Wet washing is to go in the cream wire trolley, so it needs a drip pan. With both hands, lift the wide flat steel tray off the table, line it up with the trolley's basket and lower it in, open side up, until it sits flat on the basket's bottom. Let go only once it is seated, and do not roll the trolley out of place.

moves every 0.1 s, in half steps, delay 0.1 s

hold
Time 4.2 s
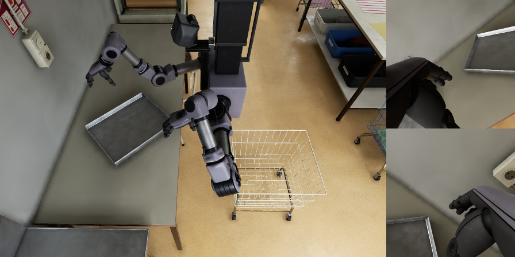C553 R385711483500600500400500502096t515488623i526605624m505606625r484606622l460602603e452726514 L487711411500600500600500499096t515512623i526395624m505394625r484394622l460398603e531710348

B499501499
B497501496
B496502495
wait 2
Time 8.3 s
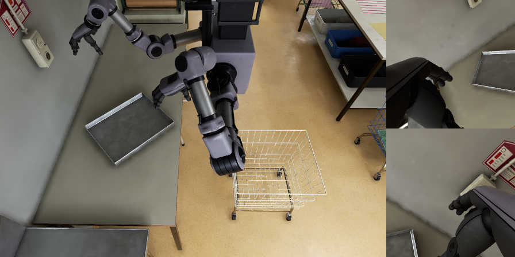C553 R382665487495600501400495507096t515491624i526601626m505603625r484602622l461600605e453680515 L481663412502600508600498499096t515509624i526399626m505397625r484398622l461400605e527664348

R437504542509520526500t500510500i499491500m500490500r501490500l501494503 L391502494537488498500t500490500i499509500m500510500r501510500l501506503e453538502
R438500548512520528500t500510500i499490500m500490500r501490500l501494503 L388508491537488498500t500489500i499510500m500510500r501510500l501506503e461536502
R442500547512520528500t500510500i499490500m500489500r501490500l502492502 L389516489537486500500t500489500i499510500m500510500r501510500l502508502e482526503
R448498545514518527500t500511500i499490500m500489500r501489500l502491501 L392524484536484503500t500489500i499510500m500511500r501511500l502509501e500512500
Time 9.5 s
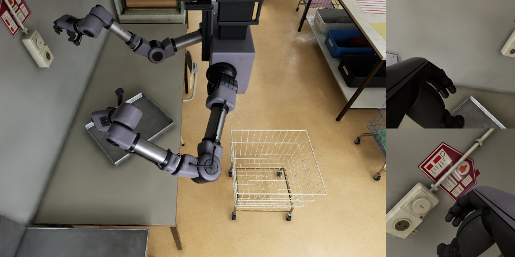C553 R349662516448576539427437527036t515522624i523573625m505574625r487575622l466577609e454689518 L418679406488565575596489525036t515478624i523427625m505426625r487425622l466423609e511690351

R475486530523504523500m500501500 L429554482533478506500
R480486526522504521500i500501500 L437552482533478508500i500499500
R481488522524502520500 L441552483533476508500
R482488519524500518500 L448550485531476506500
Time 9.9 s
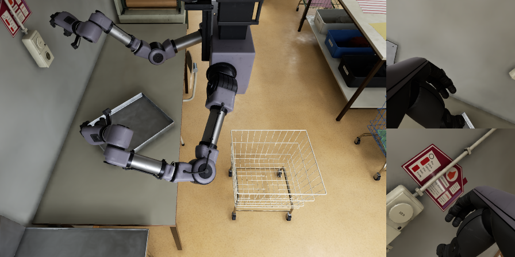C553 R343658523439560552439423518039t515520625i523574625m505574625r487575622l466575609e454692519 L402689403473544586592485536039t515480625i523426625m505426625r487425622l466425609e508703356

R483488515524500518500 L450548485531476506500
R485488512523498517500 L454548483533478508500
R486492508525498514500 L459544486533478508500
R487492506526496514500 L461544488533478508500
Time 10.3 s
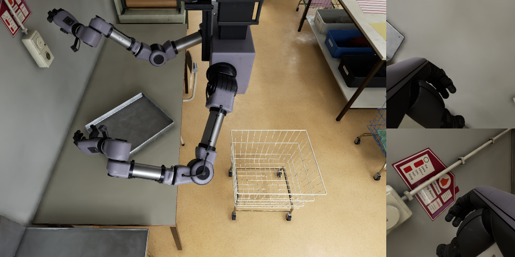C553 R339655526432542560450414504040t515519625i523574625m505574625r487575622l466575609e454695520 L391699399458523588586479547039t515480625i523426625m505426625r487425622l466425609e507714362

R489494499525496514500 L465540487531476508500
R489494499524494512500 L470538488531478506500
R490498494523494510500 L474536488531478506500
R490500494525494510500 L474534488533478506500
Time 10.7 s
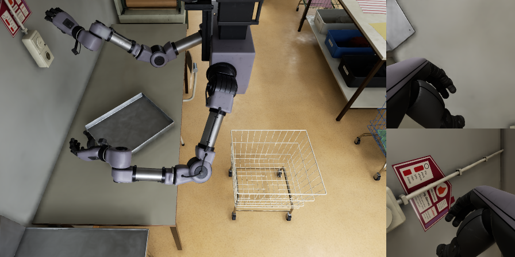C553 R336653527427524564458410486040t515519625i523574625m505574625r487575622l466575609e455698520 L383707396443500582579472554039t515480625i523426625m505426625r487425622l466425609e507725370

R491502488525492510500 L476532488533476508500
R491504488525492508500 L480530489531476508500
R492508486524492506500 L483530490531478506500
R492510486524490504500 L485530490533478506500
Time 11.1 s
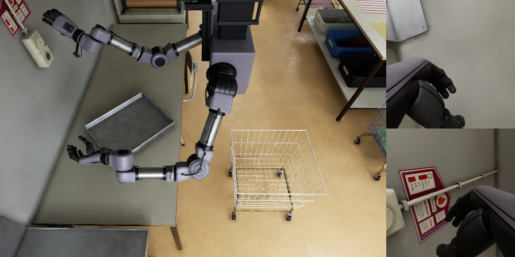C553 R334652525423507563465412468040t515519625i523574625m505574625r487575622l466575609e456701521 L378713394431479570571462559039t515480625i523426625m505426625r487425622l466425609e506734378

R491512484524490504500 L487528489533478506500
R493514483524490504500 L489528491533478506500
R494518479523490502500 L491526490531478506500
R492520479525490499500 L491526490533478506500
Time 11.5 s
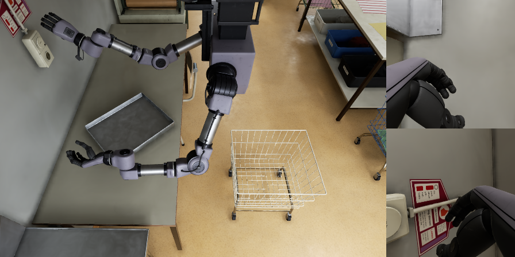C553 R332655521419494558470419450040t515519625i523574625m505574625r487575622l466575609e456703522 L375718391423462551564451559039t515480625i523426625m505426625r487425622l466425609e505740387

R492522479525488499500 L494526491533478508500
R494526479525488499500 L496524493533478508500
R496530478522488498500 L498526492533480506500
R494532479522488496500 L498528492533480506500
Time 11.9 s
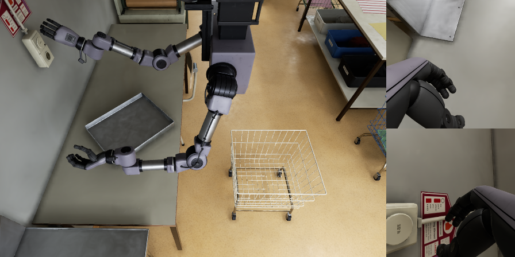C553 R331659516415485550475429434040t515519625i523574625m505574625r487575622l466575609e457706523 L373723388419449528557440556039t515480625i523426625m505426625r487425622l466425609e504745396

R494532479522488496500 L498526494532480504500
R496536478523488494500 L501528496534478503500
R496540478523488494500 L503528497534478503500
R498544478523488492500 L503528497535478505500
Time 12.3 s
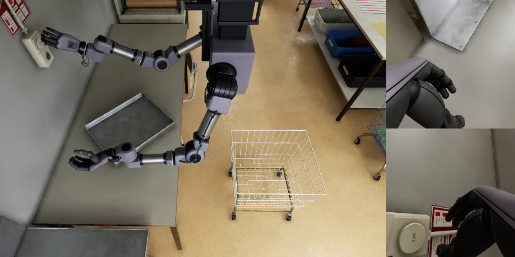C553 R330666512410480539479441422040t515519625i523574625m505574625r487575622l466575609e458708524 L373728386418442503552429549039t515480625i523426625m505426625r487425622l466425609e502749406

R499546480523488492500 L504528499535480505500
R499546480523488492500 L504530501534480503500
R500548484522488490500 L507530502532480504500
R500550484522488490500 L507530504532480504500
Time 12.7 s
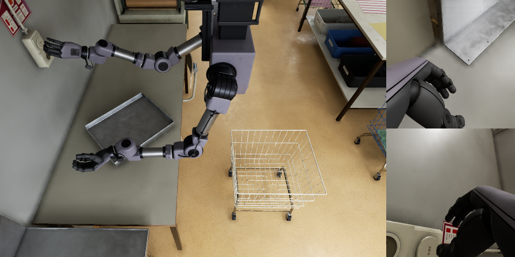C553 R329675506406480528483457412040t515519625i523574625m505574625r487575622l466575609e459710524 L374734384421443477547420537039t515480625i523426625m505426625r487425622l466425609e500751415

R502554485522488488500 L507530504534480503500
R505556486522488488500 L508532508536480503500
R505556488520488488500 L509532510534480501500
R505560488521488486500 L509532512534480501500
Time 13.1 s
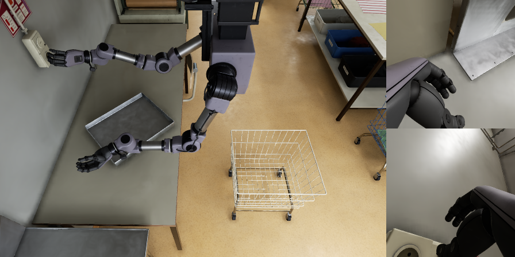C553 R330686503403484517488473405040t515519625i523574625m505574625r487575622l466575609e460712525 L376741385428450453545414524039t515480625i523426625m505426625r487425622l466425609e498751423

R508560490521490484500 L510532514534480501500
R508562492521490484500 L511534516536480503500
R511564495521488484500 L511534518535482501500
R512568497522488484500 L512534522535482501500
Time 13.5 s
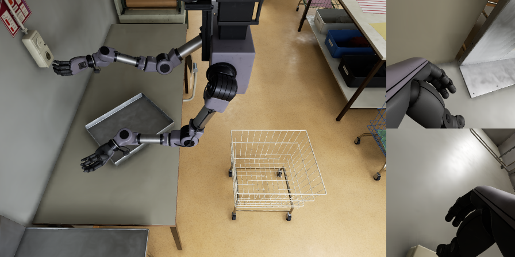C553 R331699500401492507494488401040t515519625i523574625m505574625r487575622l466575609e461714526 L379748386437463432543410508039t515480625i523426625m505426625r487425622l466425609e495751430

R515568500522490482500 L511534524534480501500
R517568502521490480500 L513534524533480499500
R518570505521490480500 L512534528535480499500
R521570507519492480500 L512534530535482499500
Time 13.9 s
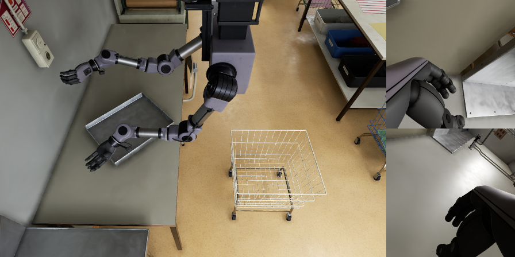C553 R334714500400505499501504400040t515519625i523574625m505574625r487575622l466575609e462717527 L382756391447482417543410492039t515480625i523426625m505426625r487425622l466425609e493750437

R523572508521492478500 L513534532537482498500
R525572510521492478500 L513534534536482496500
R525570516521492478500 L512532536534482497500
R530574519520492476500 L512532538534480497500
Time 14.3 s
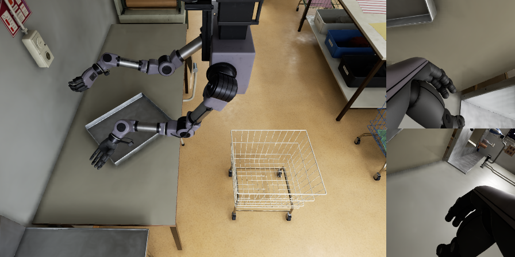C553 R339729501402520495509518402040t515519625i523574625m505574625r487575622l466575609e463719527 L385764397458505409544414475039t515480625i523426625m505426625r487425622l466425609e491748442

R532572520522492475500 L515532539534480497500
R535572522522492475500 L515528539536482494500
R538570525522494473500 L513528542536482494500
R539568529522496473500 L513526540534480495500
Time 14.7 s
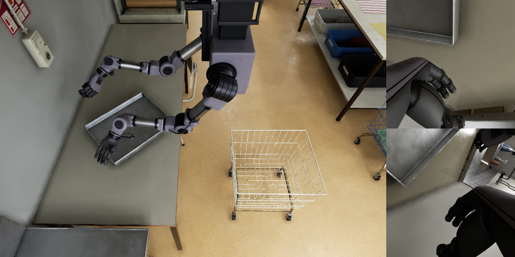C553 R346745505408538493519531407040t515519625i523574625m505574625r487575622l466575609e464721528 L388772405472529409546421460039t515480625i523426625m505426625r487425622l466425609e488746446

R542566532522496473500 L515526539533480493500
R547566537521496471500 L515524541535482492500
R550562538521496469500 L515522541535482492500
R548558539521498471500 L515518539531482492500
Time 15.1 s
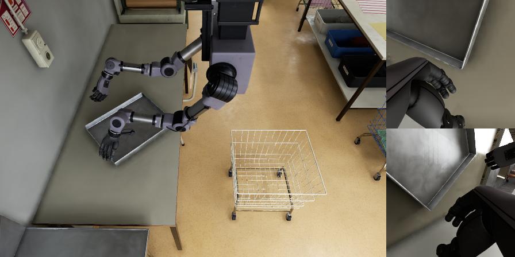C553 R355760512417555497529540413040t515519625i523574625m505574625r487575622l466575609e466723529 L392778414486552416549429449039t515480625i523426625m505426625r487425622l466425609e486744448

R529536523514498482500 L508510523519488495500
L502504508
R500498500
hold
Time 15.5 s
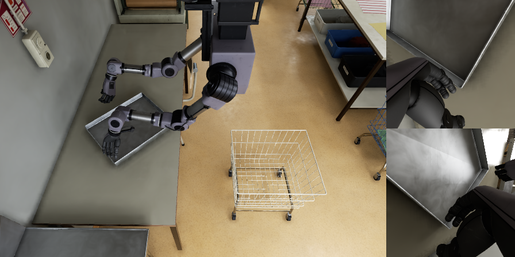C553 R362769517425566502537544418040t515519625i523574625m505574625r487575622l466575609e467724530 L395781420495564423551436443039t515480625i523426625m505426625r487425622l466425609e484743449

R500500500
R505504503501500498500 L502500501502498499500
R524522518509500487500 L508506514513492494500
R545542537518500476500 L514512527525486491500
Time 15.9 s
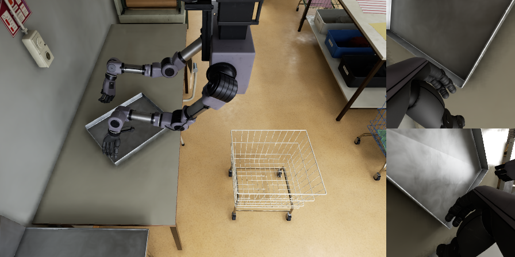C553 R363769518426567502537544418040t515519625i523574625m505574625r487575622l466575609e467724530 L395781420495565424551436443039t515480625i523426625m505426625r487425622l466425609e484743449

R558550546523500471500 L515514533530482490500
R561546550525500468500 L517514533532480487500
R563540549524500467500 L518512526529480486500
R563536549522502467500 L516508522527480486500
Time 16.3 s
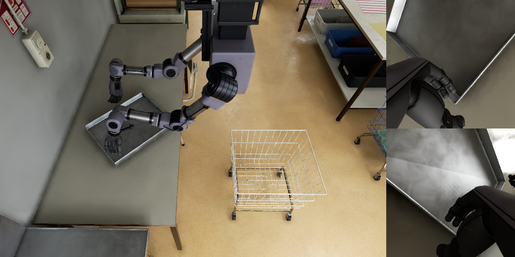C553 R374778527440579513546548425040t515519625i523574625m505574625r487575622l466575609e468727531 L398784426509578438554444437039t515480625i523426625m505426625r487425622l466425609e482742447

R566530551523504469500 L517506516527480486500
R563524549523504469500 L516506512527482486500
R555518543521502471500 L515504508522484488500
R542512534517502479500 L511504503516486489500
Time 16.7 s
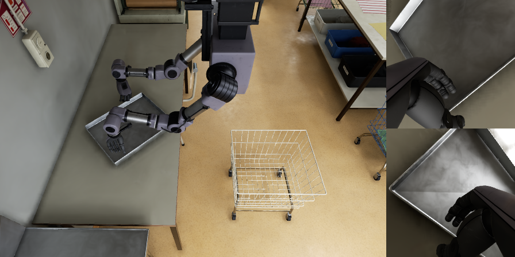C553 R389785538459587527555548432040t515519625i523574625m505574625r487575622l466575609e470729532 L402786431525587457557451435039t515480625i523426625m505426625r487425622l466425609e480741443

R524506518509502489500 L507502502511492495500
R508502508505502495500
L500500500500500500500
hold
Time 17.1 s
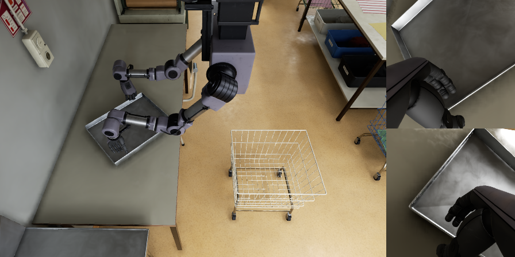C553 R395787543468588535560547435040t515519625i523574625m505574625r487575622l466575609e471730532 L404787432531589466559454434039t515480625i523426625m505426625r487425622l466425609e480741441

hold
R499528498498500501500t500503500i500498500m500499500r500498500l500498500 L499526498t500497500i500502500m500502500r500502500l500501500
R498552499t500506500i500495500m500495500r500495500l501495500 L499552498t500494500i500505500m500505500r500505500l501505500
R500560500t500506500r500495500 L501560498t500494500r500505500
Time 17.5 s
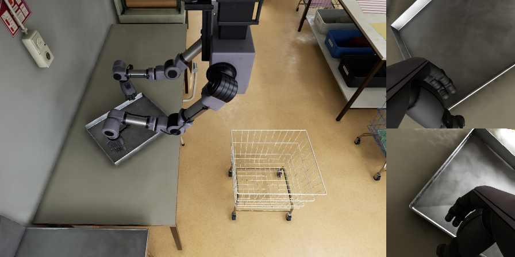C553 R394789543468588535559547435039t515520625i523574625m505574625r487574622l466575609e470729532 L404788432531588465559453435038t515480625i523426625m505427625r487426622l466425609e480741441

R498550499t500505500i500495500m500495500r500495500l501495500 L499550498t500494500i500505500m500505500r500505500l501505500
R499540498t500505500i500495500m500495500r500495500l501495500 L499540498t500495500i500505500m500505500r500505500l501505500
R499530498t500505500i500495500m500495500r500495500l501495500 L500532500t500495500i500505500m500505500r500505500l501505500
R500520500t500505500i500495500m500495500r500495500l501495500 L501522502t500495500i500505500m500505500r500505500l501505500
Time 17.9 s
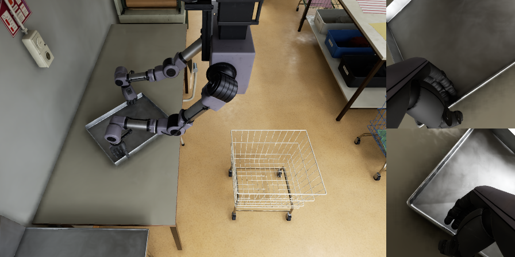C553 R394800542469589534560547435025t515527625i522567625m505567625r487568622l468568609e468727533 L404799431532588465559453435024t515472625i522433625m505433625r487432622l467432609e480741440

R500510500t500505500i500495500m500495500r500495500l501495500 L500510500t500495500i500505500m500505500r500505500l501505500
R500506500t500505500i500495500m500495500r500495500l501495500 L500504500t500495500i500505500m500505500r500505500l501505500
Rt500505500i500495500m500495500r500494500l501495500 L500504500t500495500i500505500m500505500r500505500l501505500
R500502500t500506500i500495500m500495500r501494500l501495500 Lt500494500i500505500m500505500r500505500l501505500
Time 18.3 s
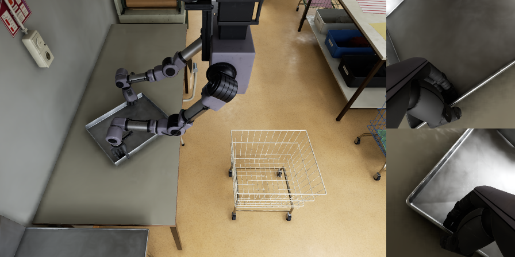C553 R394803542468588534559547435013t515533625i522561625m505561625r488561622l469561609e467726533 L404802431532588465559453435011t515466625i522439625m505440625r488439622l469438609e480742440

Rt500506500i500498500m500499500r501494500l501495500 Lt500494500i499505500m500500499r500505500l501505500
Rt500506500i500500499m500501500r501494500l501494500 L500500500500498500500t500498499i500501499m500501499r501506500l501505500
Rt502516494i499491497m500495498r500497499l501496500 Lt502483493i499509496m500505498l501504500
Rt504531484i499483493m500490496r500494497 Lt504468484i499517493m500509497r500505498
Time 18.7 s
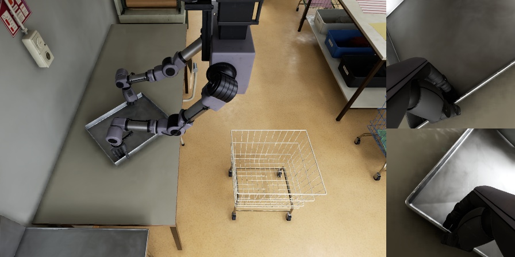C553 R394803542468588534560547435007t515537626i521559626m505559626r488556623l470555610e467726533 L404803432531588465560453435006t515463625i521442626m505442625r489445622l470445610e480741440

R500502500t506541475i498477490m500487494r501491496 Lt506459476i498521490m500512495r501508496
Rt506538477 Lt506461477
Lm500512494
hold
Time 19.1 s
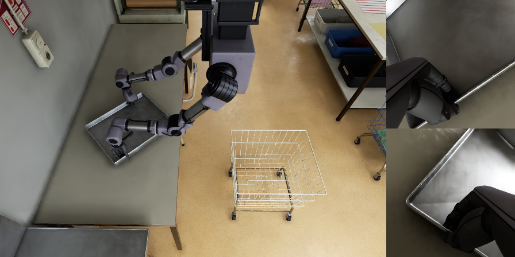C553 R394803542469589533560545434001t515541624i521556625m505558625r489555622l471553610e467726534 L404803432531589466560454434001t515460624i521445625m505443625r489445622l471447610e480742440

hold
R498494501 L502494499
R498486501 L502486499
R498470499 L500470500
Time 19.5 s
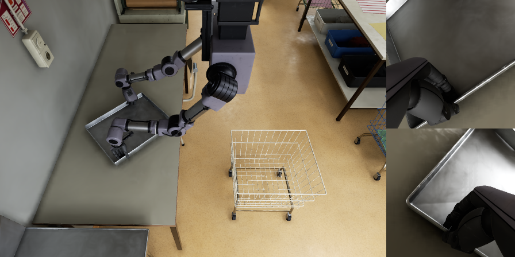C553 R395803542470590533561544434001t515541623i521556625m505558625r489555622l471553610e467726534 L404803432530589467560455434001t515460624i521445625m505443625r489445622l471447610e481742439

R494456500 L496456499
R496448499 L494446502
R498448501 L496448501
R498458499 L498456501
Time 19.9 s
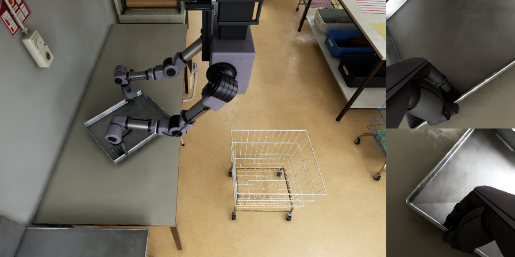C553 R395795542470590533561545434001t515541623i521556625m505558625r488556622l471553610e469728533 L405795432530589467560455434001t515460624i521445625m505443625r489445622l471447610e481742440

R498470499 L498468501
R498484499 L498482501
hold
hold
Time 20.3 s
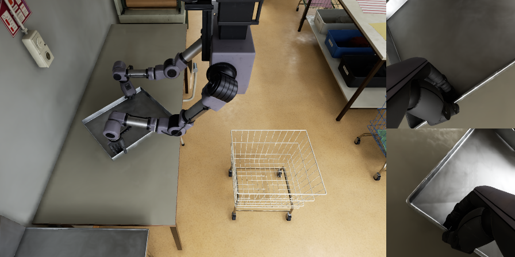C553 R395789542470590533561545434001t515541623i521556625m505558625r488556622l471553610e469729533 L404789432530589467560455434001t515460624i521445625m505443625r489445622l471447610e480742440

Rt506537479r501491496
R498494499 L498496501
R498486499e509496494 L498486501e495484505
R498470499e507480494 L498470501e495468505
R498458499e507468494 L498456501e493456506
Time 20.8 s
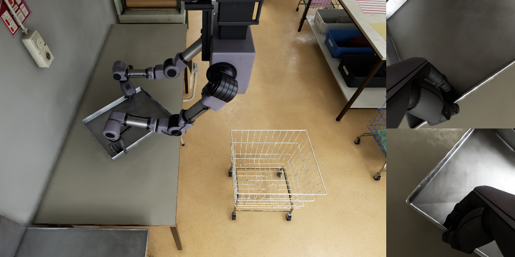C553 R395788542470590533561545434001t515541624i521556625m505558625r488556622l471553610e469728533 L405788432530589467560455434001t515460624i521445625m505443625r489445622l471447610e480741440

R498456499e507464494 L498456501t507463479i498519491m500513494e493452506
R498466501e507472494 L498464501e495460505
R498482501e507488496 Le495478504
hold
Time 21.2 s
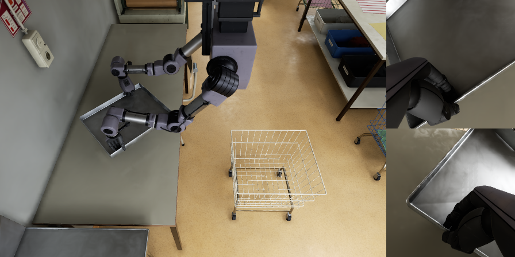C553 R395781542470590533561545434001t515541624i521556625m505558625r489555622l471553610e469720533 L404780431530589467560455434001t515460624i521445625m505443625r489445622l471447610e480733440

hold
hold
R498496499 L498496501495498495500
R498496499505502505500t506536479r501490495
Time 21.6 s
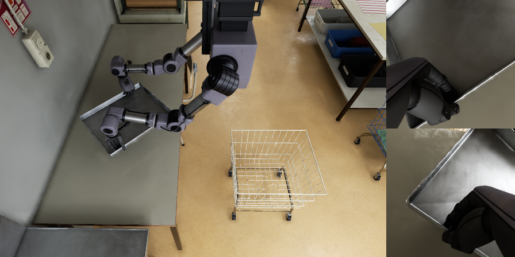C553 R395780542470590533561545434001t515541623i521556625m505558625r488556622l471553610e469720533 L404780432530589467560455434001t515460624i521444625m505443625r489445622l471447610e480733440

R498496499506502507500 L498496501495498495500 B496500497
B489501493
B480502487
B471503481
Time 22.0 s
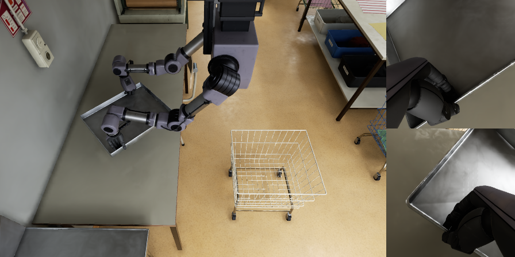C553 R398780544469589534559546434002t515540624i521556625m505558625r489555622l471553610e472720533 L406780433530589466559454434001t515460624i521445625m505443625r489445622l471447610e481733440

R500498500 B463504476
Lt506463479m500514493r501509496 B456506471
B450507468
L500496500495498495500 B444507464
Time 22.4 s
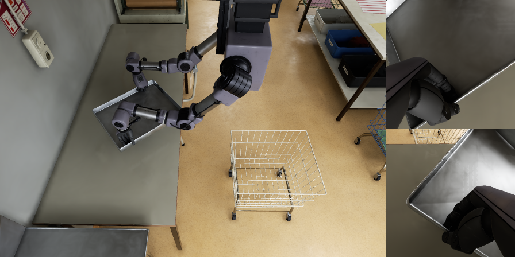C553 R419780552472589536554546429002t515540624i521556625m505558625r489555622l471553610e490720535 L418780441528589463554454429001t515460624i521445625m505443625r489445622l471447610e493733442

B439507460
B434509456
B430510454
B429510454
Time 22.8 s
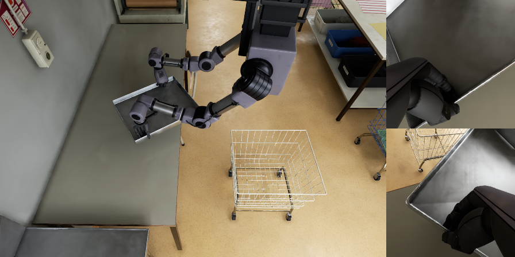C553 R453780562476589539545546423002t515540624i521556625m505558625r489555622l471553610e520720537 L440780451524589460545454424002t515460624i521445625m505443625r489445622l471447610e513732444

B427510452
L500498500495498495500 B427510452
B427510452
B429509454
